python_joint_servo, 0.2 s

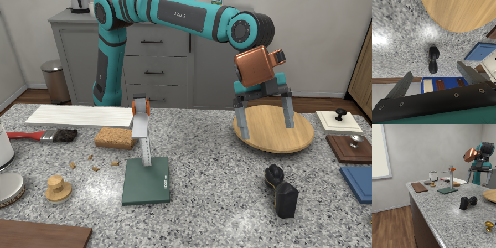R joints -5 16 75 -15 60 29, 927 26 138, 50 -18 -85, 34 94 0, 110. Camera 1217 -471 523, -63 53 -56, 65 76 -1
arm.servo_j([-0.086, 0.276, 1.305, -0.255, 1.055, 0.501])
arm.gripper.move(0.110)

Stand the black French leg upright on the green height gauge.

arm.servo_j([-0.049, 0.435, 1.064, -0.200, 1.299, 0.557])
